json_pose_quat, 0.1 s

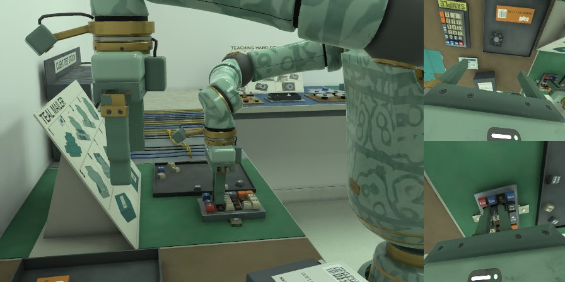R 453 5 43, 2 0 -100, 11 -99 1, 18. L 575 385 256, 0 0 -100, 0 -100 0, 110. Base. Camera 495 866 408, -3 -96 -27, -100 3 0
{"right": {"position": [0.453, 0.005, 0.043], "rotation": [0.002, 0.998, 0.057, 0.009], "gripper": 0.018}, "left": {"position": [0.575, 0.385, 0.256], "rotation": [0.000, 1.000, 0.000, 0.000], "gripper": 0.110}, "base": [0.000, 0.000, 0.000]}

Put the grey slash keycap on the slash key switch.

{"right": {"position": [0.453, 0.005, 0.041], "gripper": 0.013}, "left": {"position": [0.575, 0.385, 0.257]}}
